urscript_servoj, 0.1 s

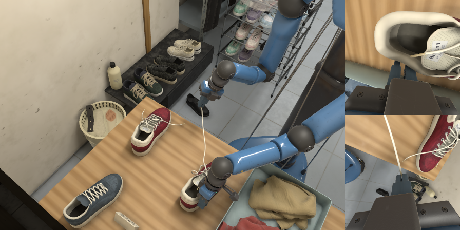R joints 1 -3 131 -10 -109 -65, 442 -258 980, 32 -18 -93, 79 -49 36, 2. L joints -15 37 57 -8 -78 -63, 695 87 888, 30 7 -95, -93 -20 -31, 13. Torso joints 720. Base. Camera 1045 342 2039, -35 -47 -81, -82 57 2
servoj([0.0139, -0.0517, 2.2909, -0.1812, -1.9015, -1.1271]) # right
rq_move(250) # right
servoj([-0.2575, 0.6394, 1.0003, -0.1454, -1.3580, -1.0911]) # left
rq_move(221) # left
set_torso([0.720])
set_base([0.000, 0.000, 0.0000])

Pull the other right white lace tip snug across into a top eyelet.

servoj([0.0155, -0.0507, 2.2893, -0.1799, -1.9012, -1.1281]) # right
rq_move(254) # right
servoj([-0.2769, 0.6733, 0.9380, -0.1492, -1.3325, -1.0677]) # left
rq_move(220) # left
set_base([0.000, 0.000, -0.0003])
